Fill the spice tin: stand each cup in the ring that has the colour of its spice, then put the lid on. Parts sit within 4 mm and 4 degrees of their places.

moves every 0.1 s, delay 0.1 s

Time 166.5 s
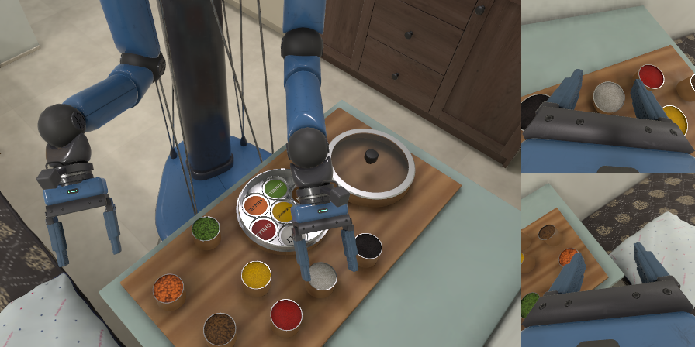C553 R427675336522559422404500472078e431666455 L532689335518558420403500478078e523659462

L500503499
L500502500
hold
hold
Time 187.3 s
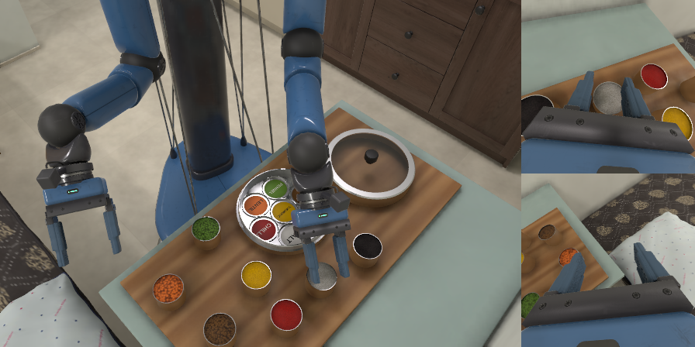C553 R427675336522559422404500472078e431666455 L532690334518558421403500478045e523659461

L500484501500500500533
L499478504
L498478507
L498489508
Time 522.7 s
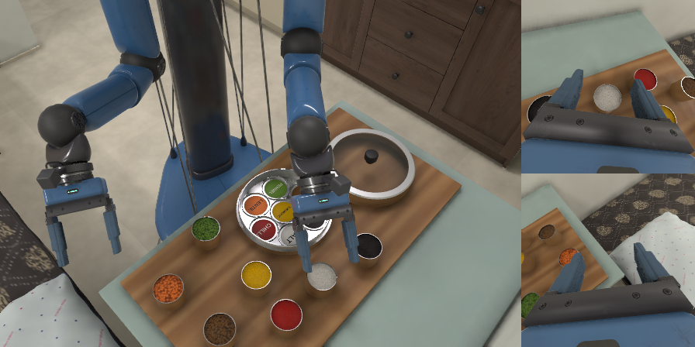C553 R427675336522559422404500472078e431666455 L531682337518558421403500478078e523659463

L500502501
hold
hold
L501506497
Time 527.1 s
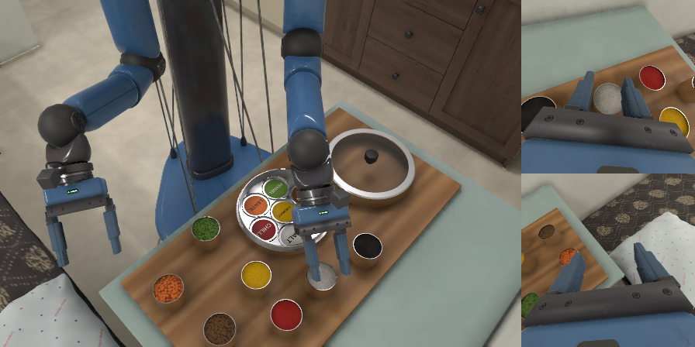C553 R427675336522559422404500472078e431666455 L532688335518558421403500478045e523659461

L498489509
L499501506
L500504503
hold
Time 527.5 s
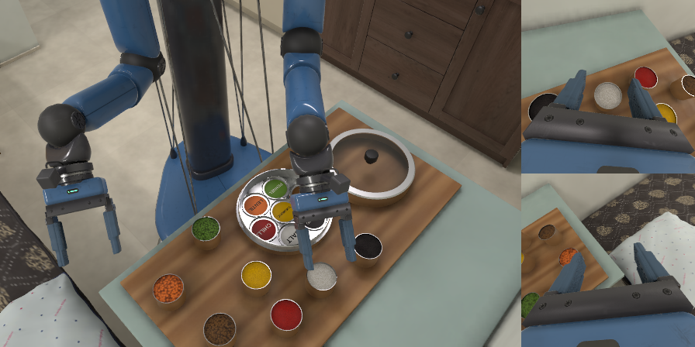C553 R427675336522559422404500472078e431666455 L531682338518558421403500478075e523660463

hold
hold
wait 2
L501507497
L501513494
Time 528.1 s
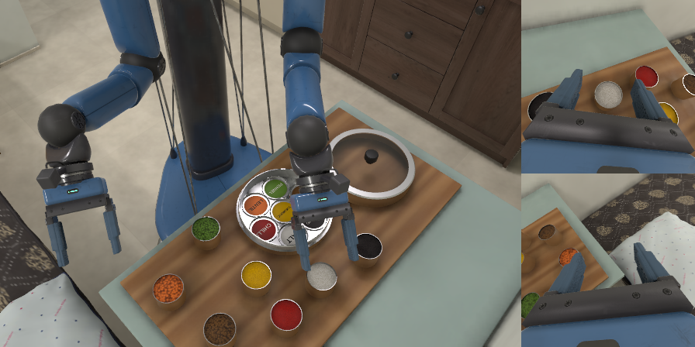C553 R427675336522559422404500472078e431666455 L531683338518558421403500478078e523660464

L501514494
L501512494
L501509496
L500506498499500500467
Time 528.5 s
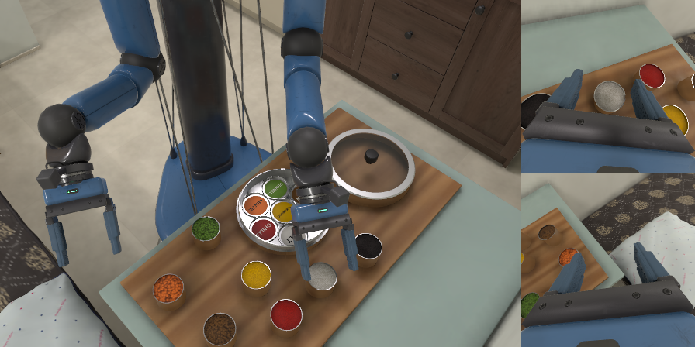C553 R427675336522559422404500472078e431666455 L532689335519558421403500478078e523659462

L500503499
L500502499
hold
hold
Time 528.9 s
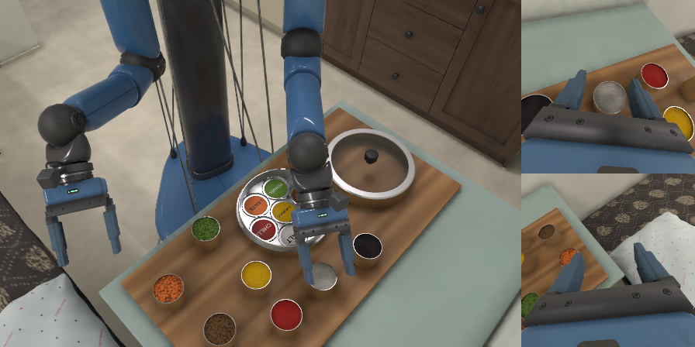C553 R427675336522559422404500472078e431666455 L532691334519557420403500478060e523659461

hold
hold
hold
L500492501
L500484501500501500533
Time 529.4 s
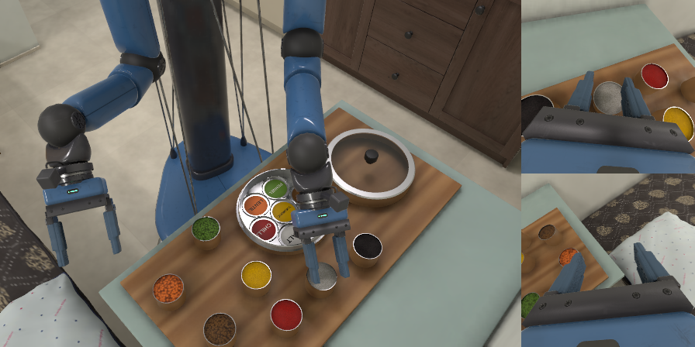C553 R427675336522559422404500472078e431666455 L532690334519557420403500478045e523659461

L499479504
L498478508
L498489508
L499501506
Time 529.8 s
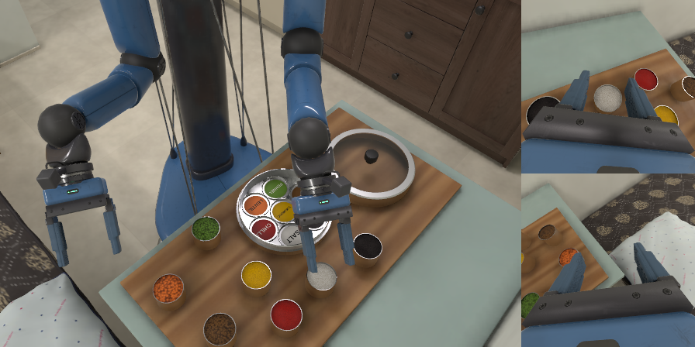C553 R427675336522559422404500472078e431666455 L531682337518557420402500478064e523659463

hold
L500502501
hold
hold
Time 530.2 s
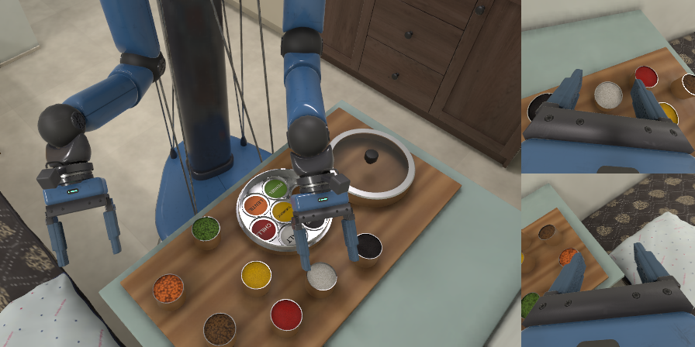C553 R427675336522559422404500472078e431666455 L531683338518557420402500478078e523660464

L500506497
L501512495
L501514494
L501512494
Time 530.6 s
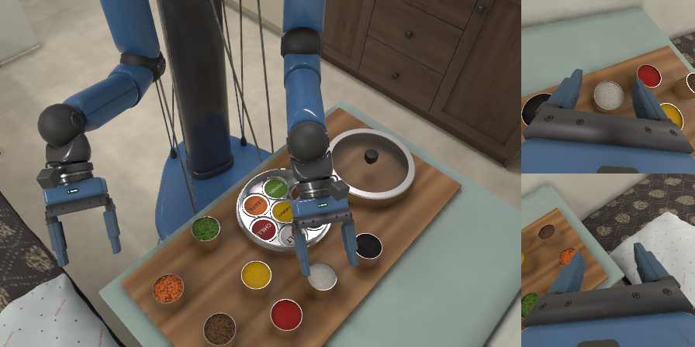C553 R427675336522559422404500472078e431666455 L531687336518557420402500478078e523660463

L501509496
L501506497500500500467
L500503498
L500502499
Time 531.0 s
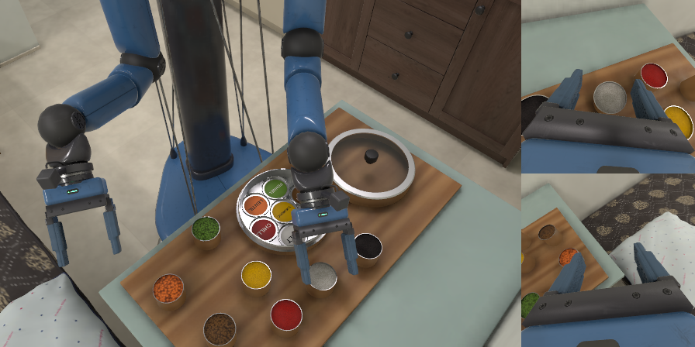C553 R427675336522559422404500472078e431666455 L532690334518557420402500478078e523659462

hold
hold
hold
hold
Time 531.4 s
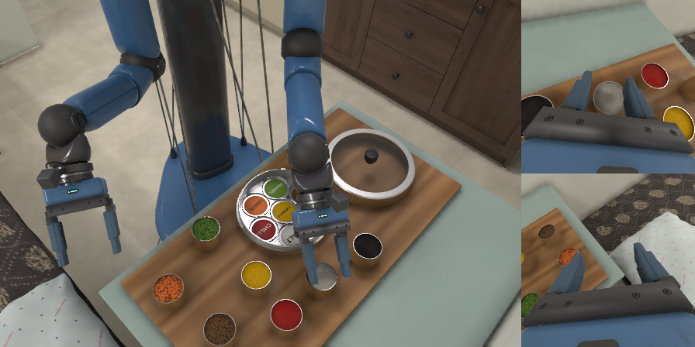C553 R427675336522559422404500472078e431666455 L532691334518557420402500478045e523659461

hold
hold
L500492500
L500483501500500500533
L499478505
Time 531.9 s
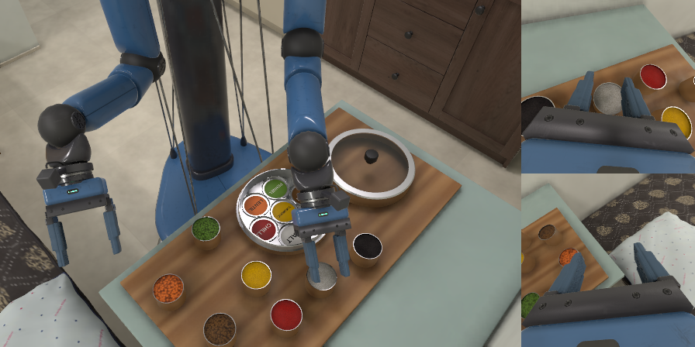C553 R427675336522559422404500472078e431666455 L532690334518557420402500478045e523659461

L498478508
L498489508
L499501506
L500505503
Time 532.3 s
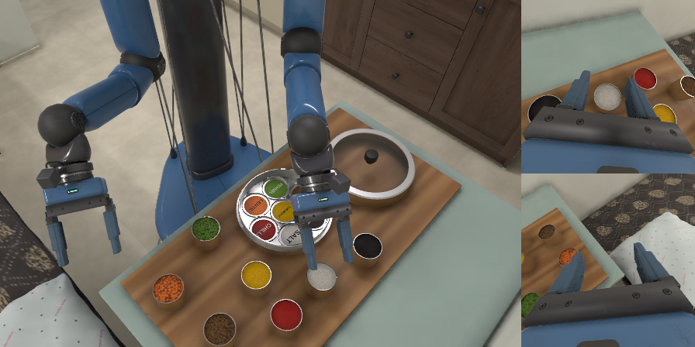C553 R427675336522559422404500472078e431666455 L531682337518557420402500478063e523659463

hold
hold
hold
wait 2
L500506498
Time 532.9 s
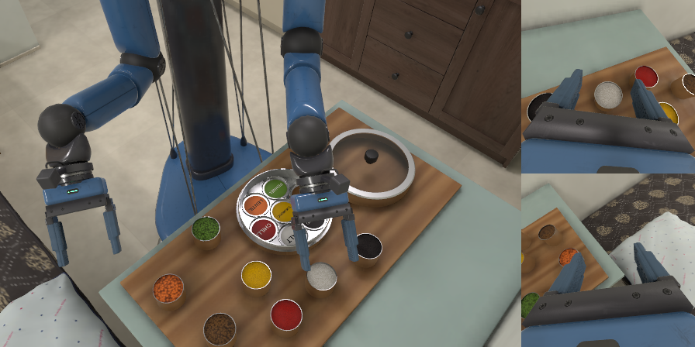C553 R427675336522559422404500472078e431666455 L531683338518557420402500478078e523660464

L501512495
L501514493
L501513494
L501509496
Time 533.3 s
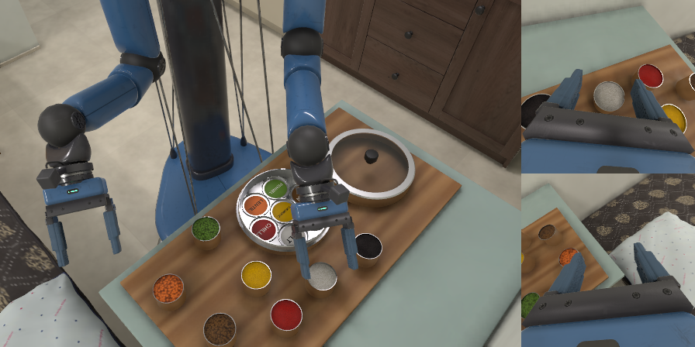C553 R427675336522559422404500472078e431666455 L531688336518558420402500478078e523659463

L501505498500500500467
L500503499
L500502499
hold
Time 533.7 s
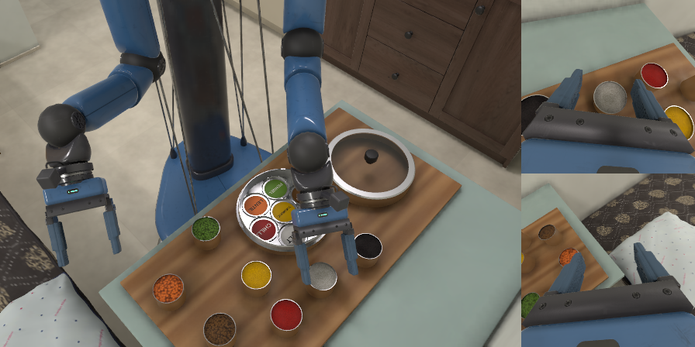C553 R427675336522559422404500472078e431666455 L532691335518558420402500478078e523659461

L500500500
hold
hold
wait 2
L500492500
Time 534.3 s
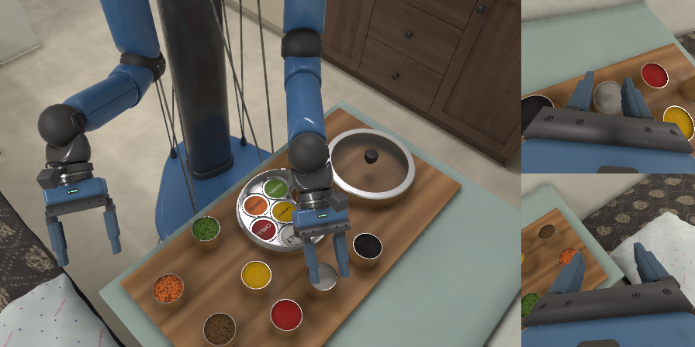C553 R427675336522559422404500472078e431666455 L532691334518558420402500478045e523659461

L500484501500500500533
L499478504
L498478508
L498489508
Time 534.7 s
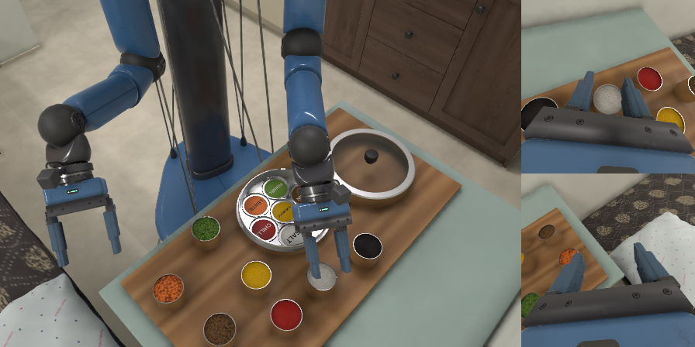C553 R427675336522559422404500472078e431666455 L532685335518558420402500478045e523659462

L499501506
L500504503
L500502501
hold
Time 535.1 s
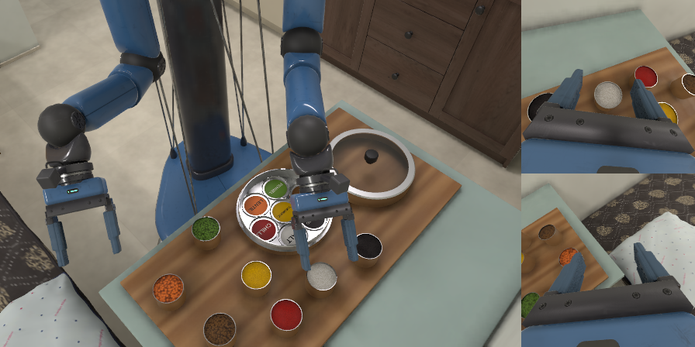C553 R427675336522559422404500472078e431666455 L531683338518557420402500478078e523660464

hold
hold
hold
L501506497
L502513495
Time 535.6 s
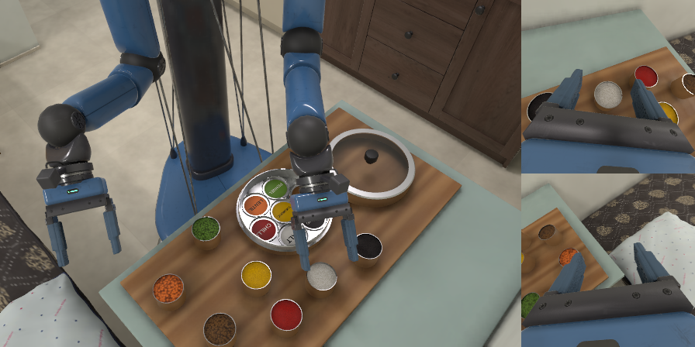C553 R427675336522559422404500472078e431666455 L531683338518557420402500478078e523660464

L502514494
L501512494
L500509496
L500506497500500500467
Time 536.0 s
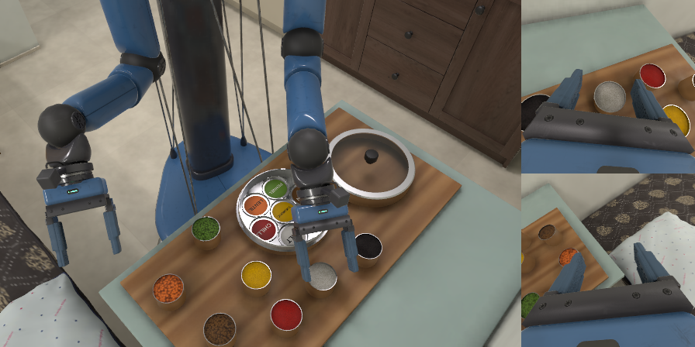C553 R427675336522559422404500472078e431666455 L532689335518558420402500478078e523659462

L500503498
hold
L500501500
hold
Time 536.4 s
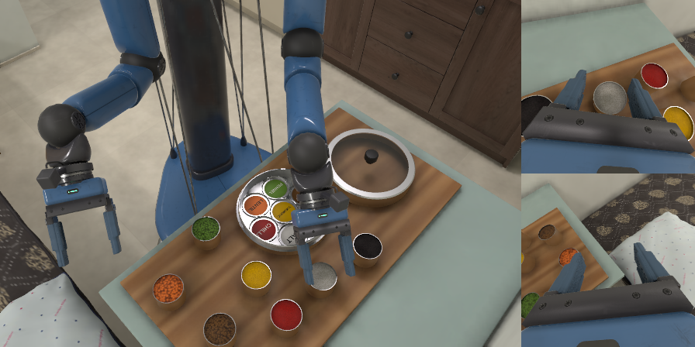C553 R427675336522559422404500472078e431666455 L532691334518558420402500478060e523659461

hold
hold
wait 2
L500492501
L500483501500500500533
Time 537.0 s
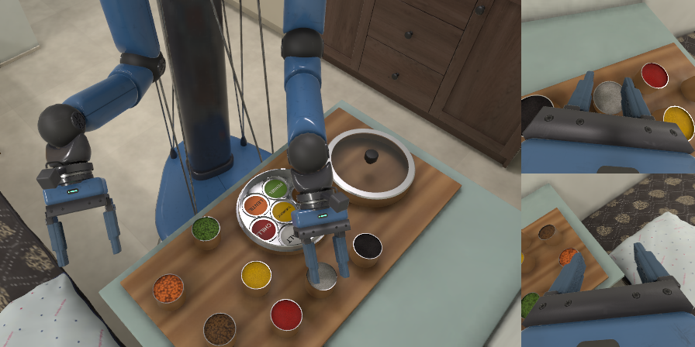C553 R427675336522559422404500472078e431666455 L532691334518558420402500478045e523659461

L499478504
L498478507
L498489508
L499501506
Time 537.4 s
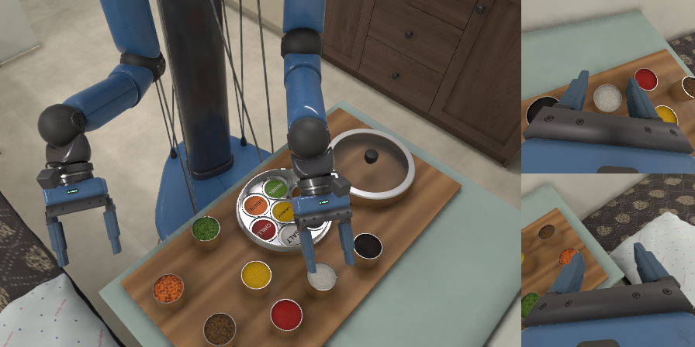C553 R427675336522559422404500472078e431666455 L531682337518558420402500478067e523659462

L500504504
L500502501
hold
L500500500
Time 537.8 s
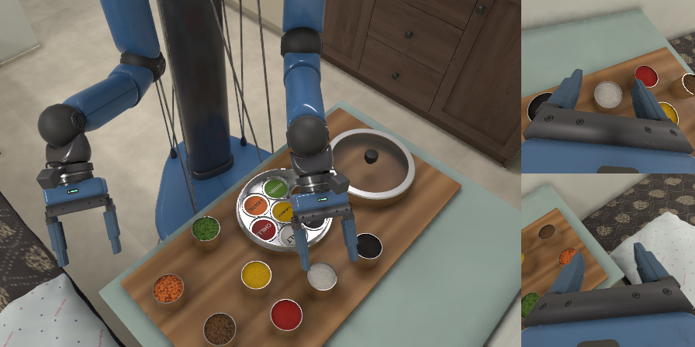C553 R427675336522559422404500472078e431666455 L531683338518558420402500478078e523660464

L500501500
L501506498
L501512495
L502514494
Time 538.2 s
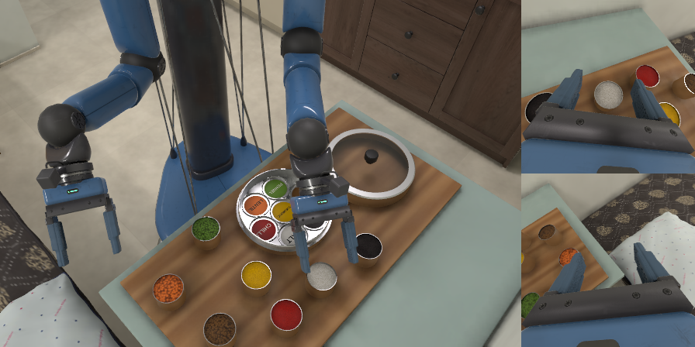C553 R427675336522559422404500472078e431666455 L531685337518558420402500478078e523660464

L501512494
L501509495
L500506497500500500467
L500503499
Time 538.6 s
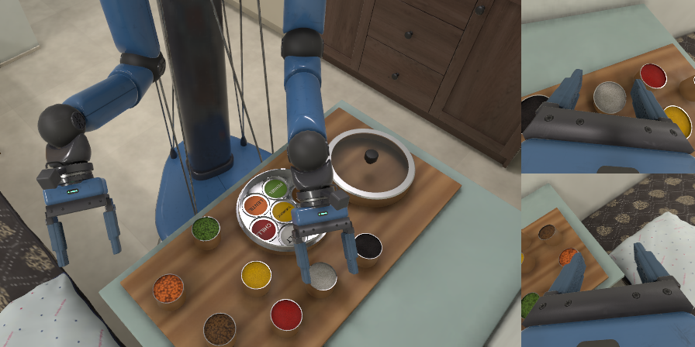C553 R427675336522559422404500472078e431666455 L532690335518558420402501478078e523659462

L500502500
hold
L500500500
hold
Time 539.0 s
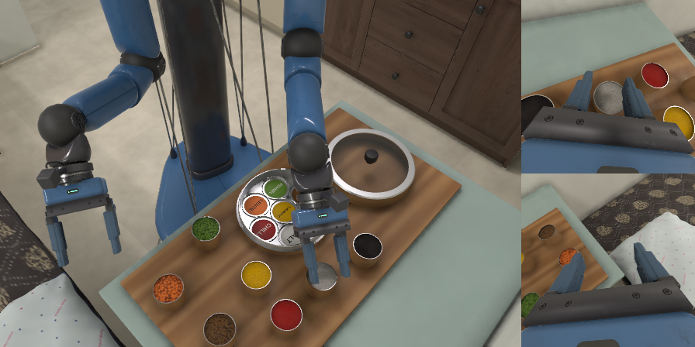C553 R427675336522559422404500472078e431666455 L532691334518558420402501478045e523659461

hold
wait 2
L500492500
L500484501500500500533
L499478504
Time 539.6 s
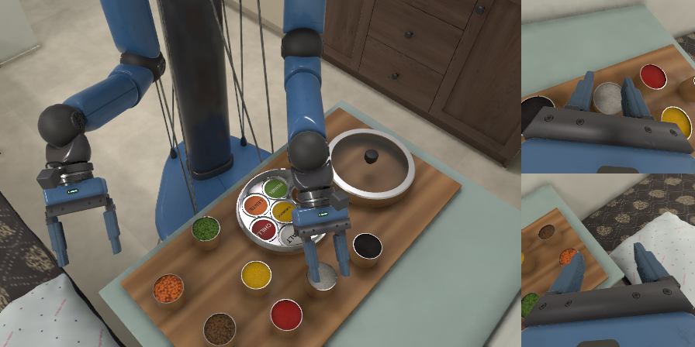C553 R427675336522559422404500472078e431666455 L532688334518558420402500478045e523659461

L498478508
L498489508
L499501506
L500504503
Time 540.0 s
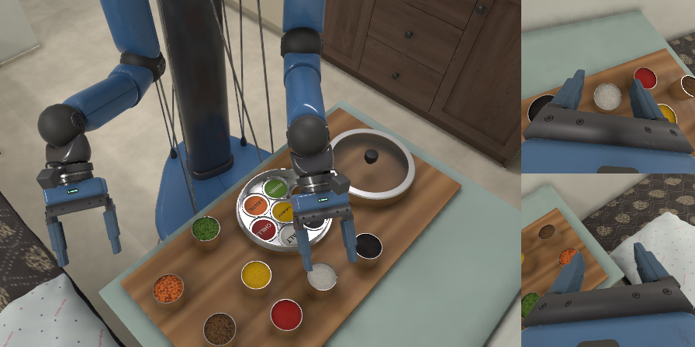C553 R427675336522559422404500472078e431666455 L531682337518558420402500478078e523659463

hold
hold
hold
L501506498
L501513495
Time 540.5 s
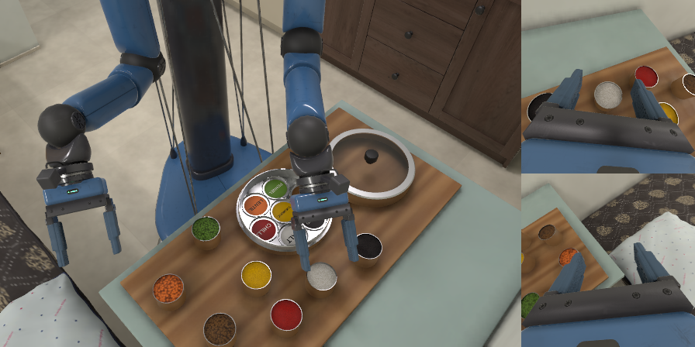C553 R427675336522559422404500472078e431666455 L531683338518558420402500478078e523660464

L501514494
L501512494
L501509496
L501506497500500501467
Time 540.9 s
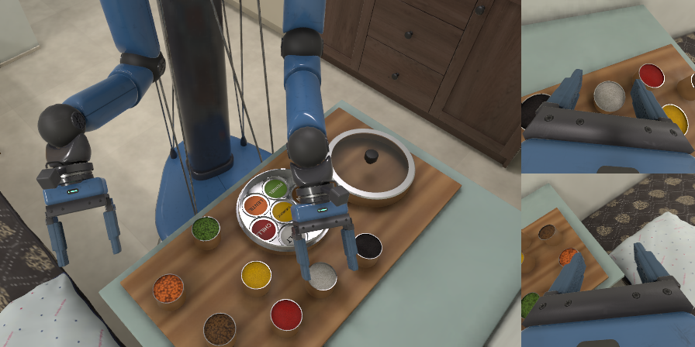C553 R427675336522559422404500472078e431666455 L532689335518558420402501478078e523659462

L500503499
L500502500500500500500
L500501500
hold
